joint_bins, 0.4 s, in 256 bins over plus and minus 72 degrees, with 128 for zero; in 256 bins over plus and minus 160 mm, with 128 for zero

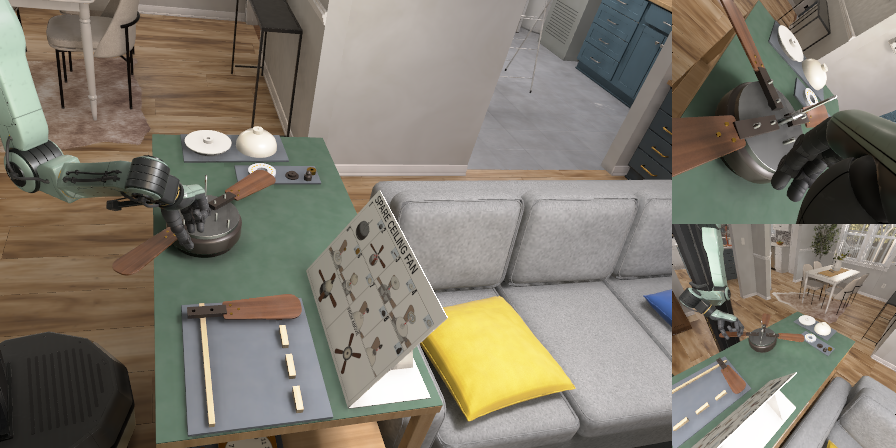R joints 54 6 110 45 -112 -105, 425 -245 160, 29 -15 -95, 45 89 0, 43, tips 20 25 149, 31 87 150, 8 87 150, -14 48 79. Torso joints 803. Base. Camera 172 -1248 1014, 43 68 -60, 89 -42 16

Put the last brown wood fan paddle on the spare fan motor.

128 147 91 116 125 108 94 128 128 128 128 128 128 128 128 128 128 128 128 128 128 128 128
